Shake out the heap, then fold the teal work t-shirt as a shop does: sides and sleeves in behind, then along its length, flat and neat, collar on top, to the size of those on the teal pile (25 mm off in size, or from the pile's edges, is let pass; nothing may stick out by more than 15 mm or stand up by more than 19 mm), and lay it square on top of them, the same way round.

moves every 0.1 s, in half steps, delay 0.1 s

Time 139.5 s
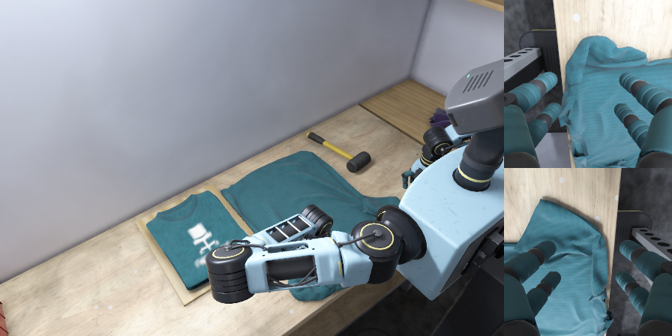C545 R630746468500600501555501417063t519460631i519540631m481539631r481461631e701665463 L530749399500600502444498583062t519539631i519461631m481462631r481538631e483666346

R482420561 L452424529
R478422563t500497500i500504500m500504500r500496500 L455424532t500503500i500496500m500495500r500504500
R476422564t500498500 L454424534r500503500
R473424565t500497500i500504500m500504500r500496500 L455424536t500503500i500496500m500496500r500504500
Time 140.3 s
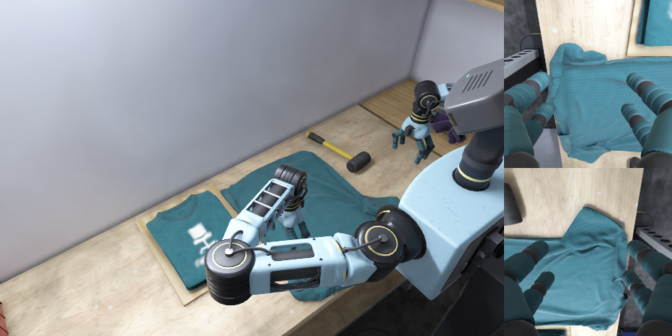C545 R622721490501600500556499417078t519453631i519547631m481547631r481454631e696661469 L514723411500600500444500583076t519546631i519454631m481454631r481546631e483657342

R463430572 L454428543
R459432574t500496500i500503500m500504500r500496500e444476537 L455428545t500504500i500496500m500496500r500504500
R455432575t500497500e438474537 L454428548
R454434576t500496500i500503500m500503500r500496500e433470535 L454428549t500503500i500496500m500496500r500504500e501470537
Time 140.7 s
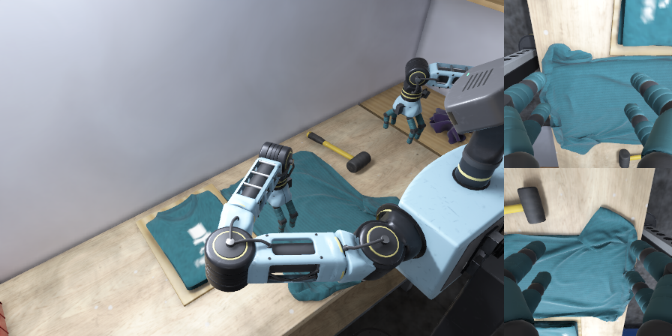C545 R616709503501600499556499417084t519450631i519550631m481550631r481450631e688658475 L506711419500600500444500583084t519550631i519450631m481450631r481550631e483653345

R454438576t500498500i500503500e429470533 L455430551
R453442574t500498500i500503500m500503500r500497500 L459434550t500503500i500497500m500497500r500503500
R458450566 L465444544
R464460552501502502500t500498500i500502500 L471452538i500498500r500502500
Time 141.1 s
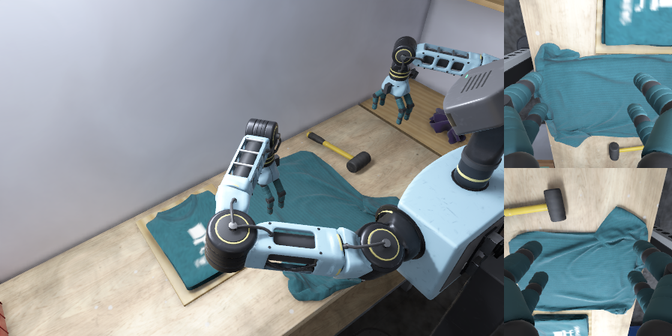C545 R608699516501600499556499417090t519447631i519553631m481553631r481447631e677653481 L499700428500600500444500583090t519553631i519447632m481447631r481553631e484648352

R475472536t500499500 L479466527
R484482523 L488476517
R492490512
R497494503
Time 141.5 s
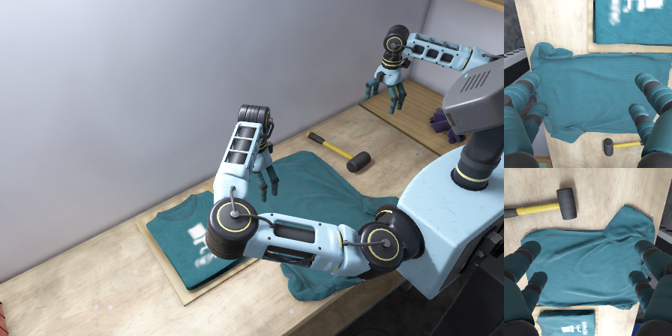C545 R603694523500600499555499416092t519446631i519554631m481554631r481446631e668651483 L495695433500600500444500583092t519554631i519446632m481446631r481554631e484646357

hold
hold
hold
R503506492t500501500i500499500m500499500r500502500 L505506496t500499500r500499500
R503512483m500501500r500501500 L507512492t499500500r500499500
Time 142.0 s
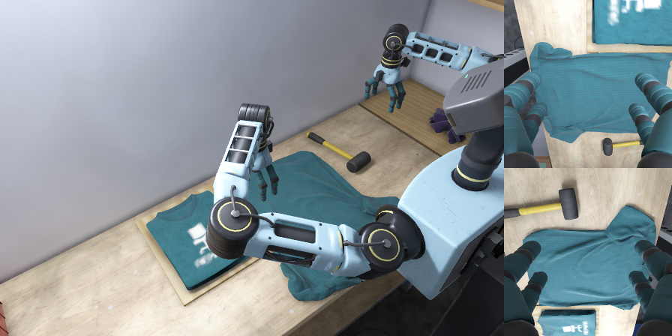C545 R603694524500600500555500416092t519446631i519554631m481554631r481446631e668650484 L495694433500600500444500583092t519554631i519446632m481446631r481554631e484645357

R505526467t500504501i500493501m500494501r500507501 L515526484t500495501i500506501m500506501r500493501
R506538451t500504500i500496500m500496500r500503500 L522540477t500496500i500503500m500504500r500496500
R509554434t500507501i500490501m500490501r500511501 L532556468i500503500
R511564422500498500500t500503499i500497499m500498499r500502499 L537566461t500497500i500504500m500504500r500495500
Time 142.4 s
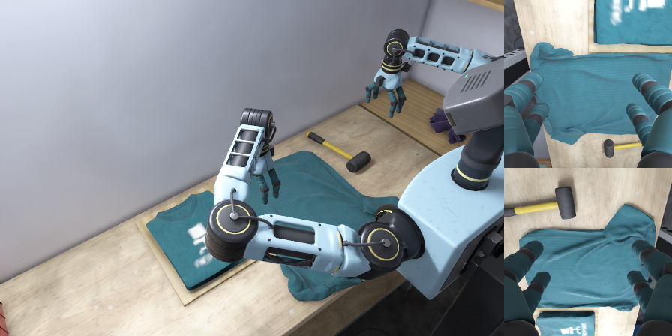C545 R603698520500600500555500416085t519449632i519550632m481551632r481450632e670652483 L497698432499600500444500583086t519551632i519449632m481449632r481550632e484647356

R512572415t500502500i500496500m500497500r500504500 L541570459t500488500i500518500m500518500r500481500
R511574414t500509500i500486500m500486500r500514500 L541574459t500496500i500503500m500503500r500496500
R510576412t500502500i500497500m500497500r500504500 L541574459i500501499m500500499
R511576414t500509499i500487499m500488499r500513499 L541574459t500500499i500498499m500497499r500504499
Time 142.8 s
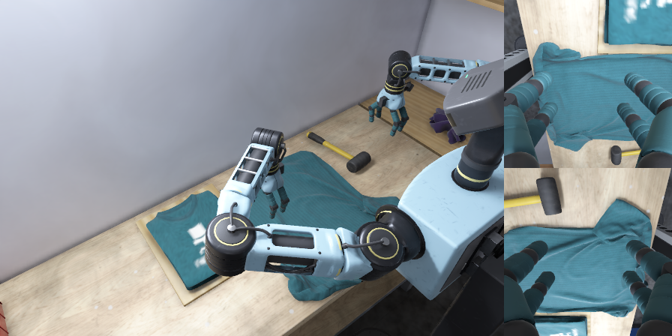C545 R605709506500600500556500417074t519454631i519544632m481545632r481457632e677656481 L503709425499600500444499583067t519543632i519459632m481460632r481539632e483651351

R511574414500500500500t500500499i500504499m500503499r500496499 L541574459e498518481
R511574414t500502500i500502500m500500499r500498500 L540574457t500496500i500504500m500504500r500497500
R510574412i500504500 L543574458t500494500i500508500m500509500r500491500
R510574412t500501500i500499500m500499500r500501500 L543574458t500496500i500504500m500504500r500495500
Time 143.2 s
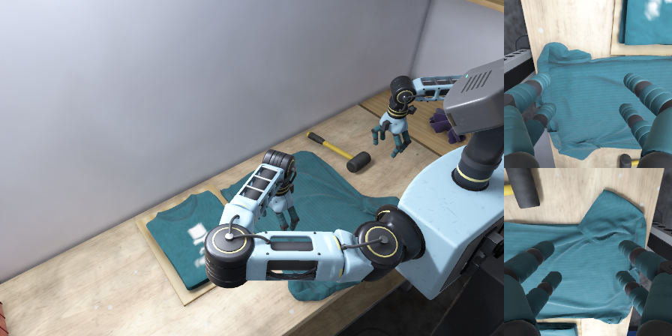C545 R606722492500600501556500417064t519459631i519539631m481540631r481461631e681660479 L509722419499600500444499583069t519542631i519457631m481457631r481543631e483655348

R510574412t500505500i500492500m500492500r500509500 L543574458t500495500i500506500m500506500r500494500
R510574412i500496500m500496500r500504500 L541574459t500489499i500515498m500514498r500486498
R511574414t500506499i500492499m500492499r500507499e493520503 L541574459t500497500i500504500m500504500r500496500
R510574412t500512498i500483497m500482497r500516497 L541574459t500492499i500511498m500511498r500488498
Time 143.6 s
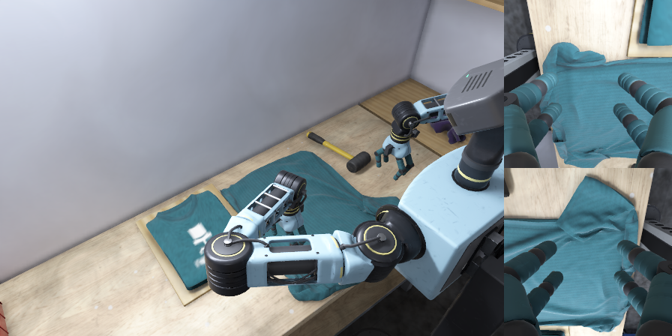C545 R607735478500600501556500417057t519463631i519536631m481536631r481465631e682664479 L516735412499600500444500583054t519535631i519465631m481465631r481535631e483659347

R511574414t500503500i500495500m500496500r500505500 L541574459t500502501i500497501m500497501r500503501
R511574414t500507500i500490499m500490499r500510499 L541572459t500500501i500499500m500499500r500502500
R510568421t500498501i500506501m500506501r500494501 L538566463m500497501r500504501e499520512
R508558430i500505501m500505501r500495501 L533556467t500499500r500501500e501522513
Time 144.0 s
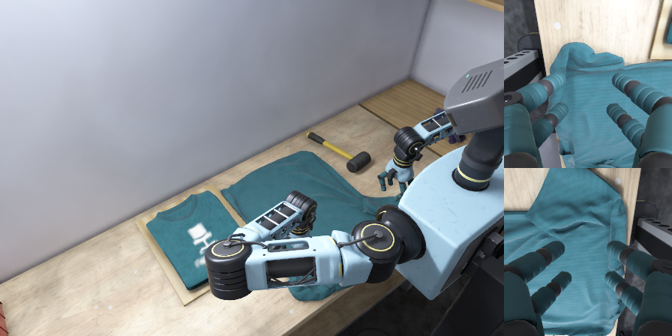C545 R609747464501600500555500417040t519470630i519526630m481526630r481474630e679668480 L522748406499600500444500583046t519532631i519470631m481470631r481530631e483664347

R507542448 L524542476e501516513
R506528464501500502500 L517528484
R504514480 L509514491
R502506490
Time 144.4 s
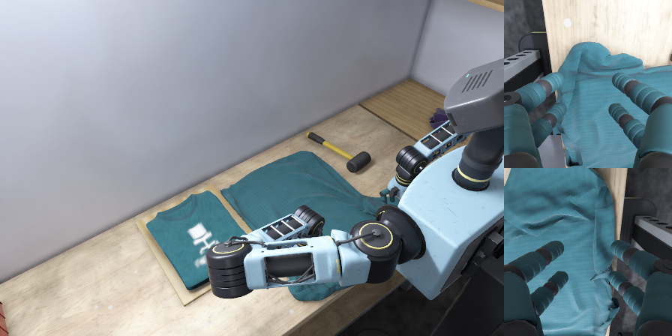C545 R610756454500600500555500417046t519469631i519531631m481531631r481470631e675673481 L527756401499600500444500583046t519531631i519469631m481468631r481531631e483667349

L503502497
hold
hold
hold
L500504496500504500500i500501500m500501500
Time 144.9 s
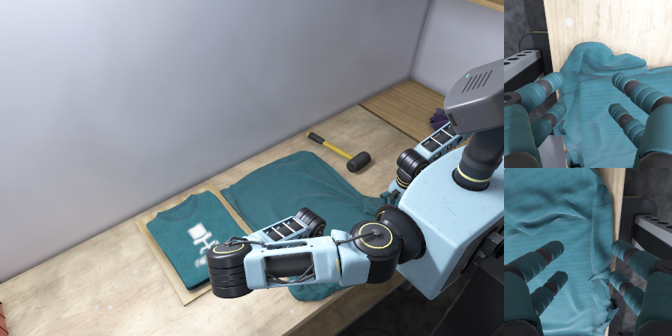C545 R610757453500600500556500417046t519469631i519531631m481531631r481469631e675674481 L527757401500600500444500583046t519531631i519469631m481468631r481531631e483668349

L498510490500508500500t500499500r500499500
L492524484500518500500t500496499i500506499m500507499r500494499
L489534476500526500500t500497500i500503500m500503500r500497500e505520478
L487544473499532498500t500495499i500507499m500508499r500493499
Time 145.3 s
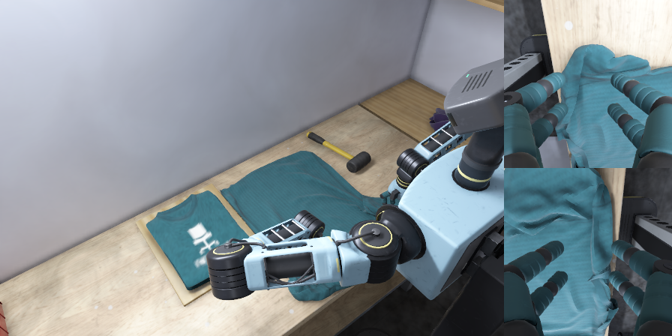C545 R610757453500600500556500417046t519469631i519531631m481531631r481469631e675674481 L527759400500600500450500586042t519529631i519471631m481471631r481529631e483668349

L487546471500534500500t500501500i500499500m500501500r500500501
L488546475500536500500t500497499i500505499m500506499r500495499e506524480
L490546478500536500500t500500501i500500501m500500501r500500501e505524482
L494544483500536500500t500496500i500505500m500505499r500495499
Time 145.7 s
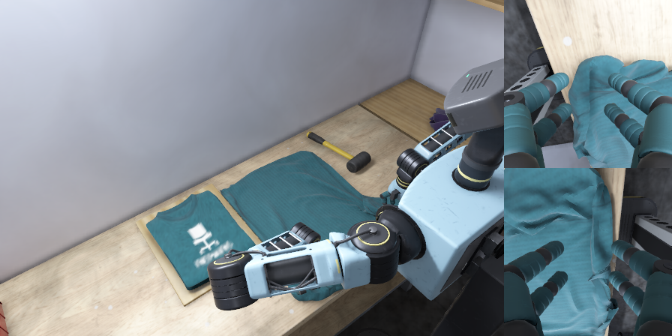C545 R610757453500600500556500417046t519469631i519531631m481531631r481469631e675674481 L524767395500600499468501595036t519527630i519474630m481476631r481525631e484671345

L497544488502532499500t500501501i500499501m500498501r500501501
L499542494502522499500t500500501m500498500
L501542497t500501500
L501540497
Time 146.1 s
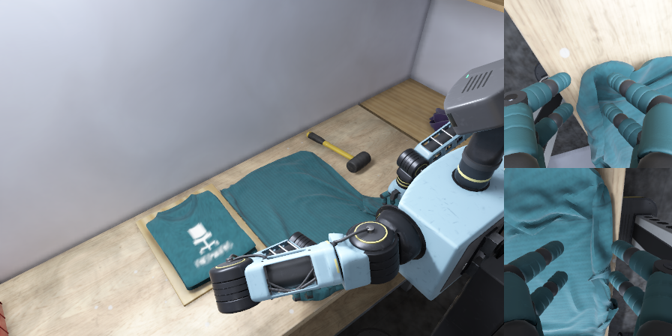C545 R610757453500600500556500417046t519469631i519531631m481531631r481469631e675674481 L523775394501600500484500599035t519526631i519475631m481475631r481525631e484675345

L501540497r500501500
L501538497
L502534499
L502526499
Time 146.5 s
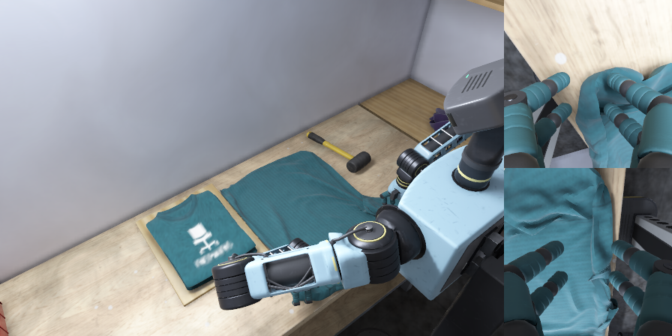C545 R610757453500600500556500417046t519469631i519531631m481531631r481469631e675674481 L523782394501600500485500599035t519526631i519474631m481474631r481526631e485678348

L502518499
hold
hold
hold
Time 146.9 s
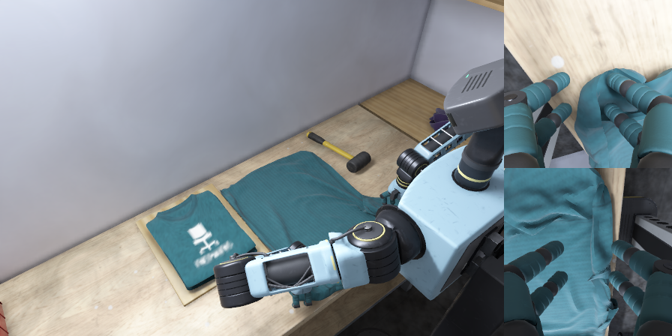C545 R610757453500600500556500417046t519469631i519531631m481531631r481469631e675674481 L523785394501600500485500599036t519526631i519474631m481474631r481526631e485680349

hold
Lt500499500r500499500
hold
Lt500497500i500506499m500505499r500494499
Lt500490497i500516495m500516495r500484495
Lt500484495i500525491m500525491r500475490
Lr500479492
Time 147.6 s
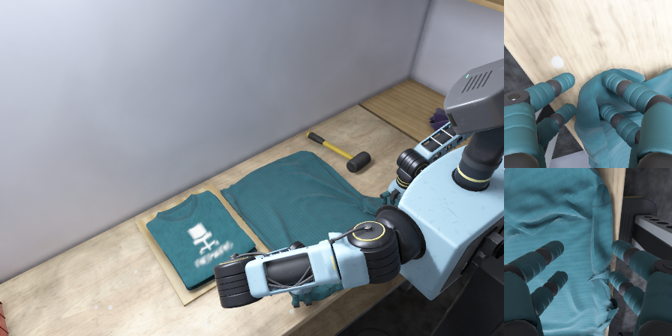C545 R610757453500600500556500417046t519469631i519531631m481531631r481469631e675674481 L523785394501600500485500599020t519520629i519483629m481483629r481517629e485680349

Lt500491498i500513496m500513496r500487496
Lt500498501i500501501m500504500r500496500
Lt500501502i500497503m500502501r500497501
Li500496504m500500502r500499501
Lt500500501i500498502m500502501r500497500
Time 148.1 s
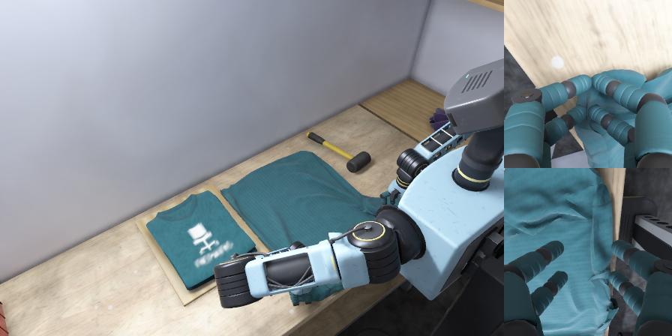C545 R610757453500600500556500417046t519469631i519531631m481531631r481469631e675674481 L523785394501600500485500599000t519511628i519495627m481491628r481508628e485680349

Li500499502m500501501r500498500
Lt500496499i500505498m500507497r500493497
Lt500493498i500509497m500511496r500490496
Lt500489495i500516491m500519490r500482490
Lt500488494i500517490m500521488r500479488
Lt500484492i500522486m500526484r500473484
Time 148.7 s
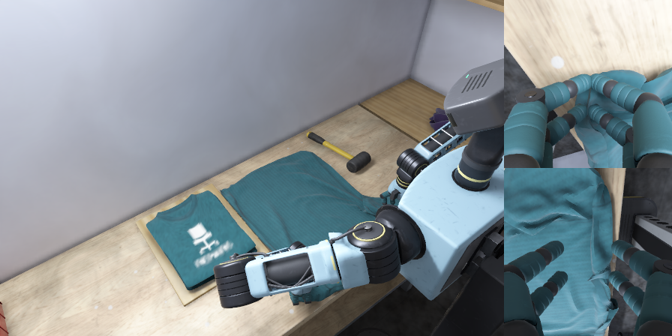C545 R610757453500600500556500417046t519469631i519531631m481531631r481469631e675674481 L523785394501600500485500599000t519507628i519497627m481492629r481507628e485680349

Lt500484491i500523484m500528482r500472482
hold
Lt500484491i500523484
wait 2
L501496497
L501490497
L501480497
L503472497
L503466497t500502503i500496504m500495502r500505502
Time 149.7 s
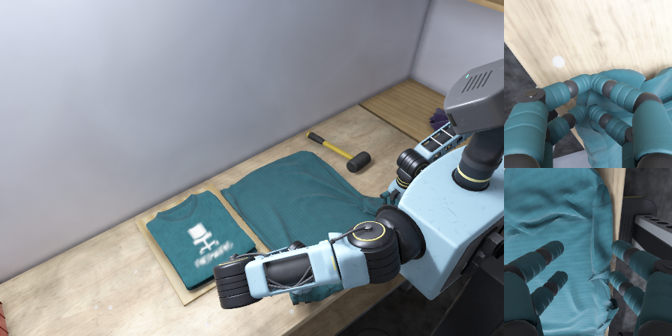C545 R610757453500600500556500417046t519469631i519531631m481531631r481469631e675674481 L523783394501600500485500599000t519507628i519497627m481492629r481507629e485679348

L502462495
L501460493t500501503i500497504r500505502
L501462493498498501500t500497501i500501502
L501464493498494501500t500496500i500503501r500502501
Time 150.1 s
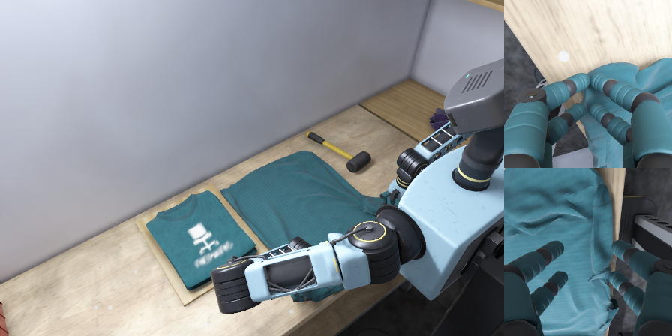C545 R610757453500600500556500417046t519469631i519531631m481531631r481469631e675674481 L523777393501600500485500599000t519509631i519493630m481489630r481510630e485677345

L499472494500492500500t500495500i500505500
L502482495500494500500t500494500i500506500
Lt500496498i500507497m500505499r500495499
Lt500495497m500506498r500493498
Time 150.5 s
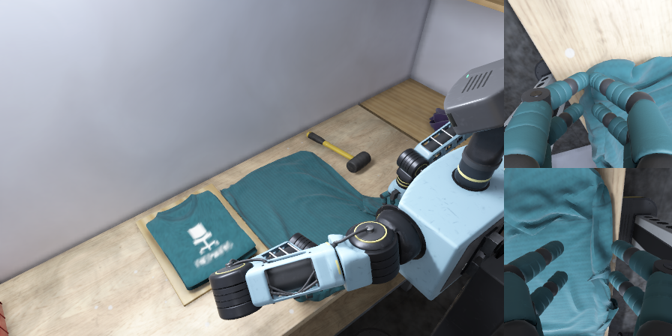C545 R610757453500600500556500417046t519469631i519531631m481531631r481469631e675674481 L523772392500600500481500598000t519507632i519494633m481488631r481512631e485675341

Lt500495497m500506498
Lt500494498m500504499
Lt500495498
L502500499t500496498i500506497m500502500
L505500502t500499498i500503497m500500501r500500501
L506500504t500505499i500495499m500496501r500504501
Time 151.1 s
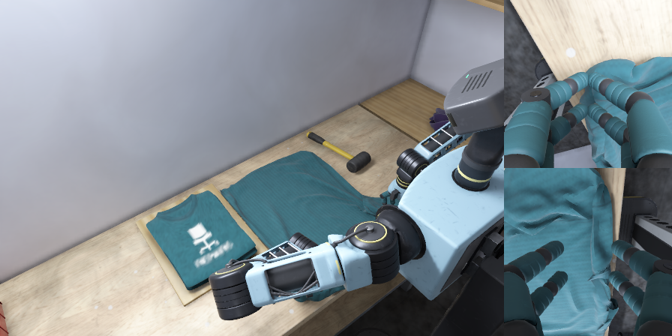C545 R610757453500600500556500417046t519469631i519531631m481531631r481469631e675674481 L523772392500600500481500598000t519506631i519494632m481493630r481507630e485675341

L509502505t500510500i500490499m500493501r500508501
L509504505500502500500
L509508505t500509500i500490500m500492500r500509500
L509508505t500506500i500493500m500493500r500507500
